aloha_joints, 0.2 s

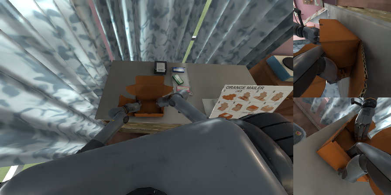R joints -18 35 -23 116 42 -57 -59, 378 -212 815, 19 -17 -97, 24 96 -12, 5, tips 17 39 121, 25 60 124, 6 60 124, -14 59 121. L joints -1 26 -50 99 40 -22 -91, 448 -14 813, 74 -20 -64, 26 97 0, 0, tips 14 -40 122, 24 -53 125, 6 -53 123, -13 -53 121. Torso joints 792. Base. Head -14 62. Camera 108 -15 1528, 46 -11 -88, -24 -97 0
[-0.016, 0.446, -0.865, 1.737, 0.691, -0.390, -1.585, 0.00, 0.014, -0.040, 0.122, 0.024, -0.053, 0.125, 0.006, -0.053, 0.123, -0.013, -0.053, 0.121, -0.309, 0.610, -0.405, 2.024, 0.727, -0.986, -1.036, 0.05, 0.017, 0.039, 0.121, 0.025, 0.060, 0.124, 0.006, 0.060, 0.124, -0.014, 0.059, 0.121, 0.792, 0.000, 0.000, 0.000, -0.246, 1.081]

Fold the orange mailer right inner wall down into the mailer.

[0.003, 0.454, -0.882, 1.703, 0.725, -0.369, -1.606, 0.00, 0.022, -0.076, 0.102, 0.022, -0.028, 0.112, 0.006, -0.044, 0.118, -0.013, -0.048, 0.119, -0.361, 0.628, -0.371, 2.021, 0.821, -0.829, -1.174, 0.00, 0.019, 0.045, 0.120, 0.025, 0.052, 0.122, 0.006, 0.056, 0.122, -0.014, 0.056, 0.120, 0.792, 0.000, 0.000, 0.000, -0.245, 1.081]
